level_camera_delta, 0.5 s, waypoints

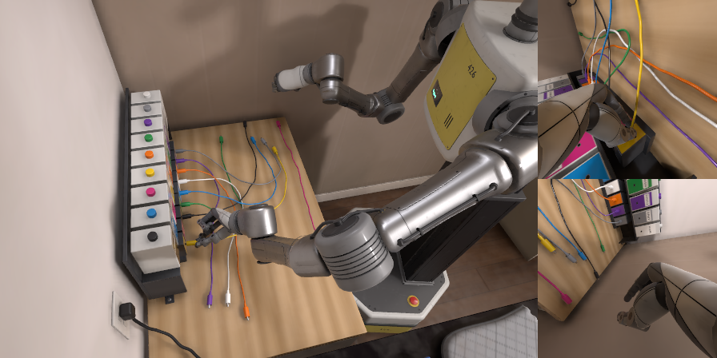R 84 784 1005, -14 74 66, -98 0 -21, 11, tips 15 31 134, 16 70 136, 7 47 80, -11 44 71. L -159 907 468, -77 52 -37, 22 -34 -92, 0, tips 17 -39 135, 18 -56 136, 7 -47 74, -11 -44 65. Base. Camera 966, 4 79 61, 100 -4 0

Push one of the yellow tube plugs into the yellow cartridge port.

R500500500t500500500i500500500m500500500r500500500 L492500502500499501501t501487496i502513496m500499495r500498495 B501500500
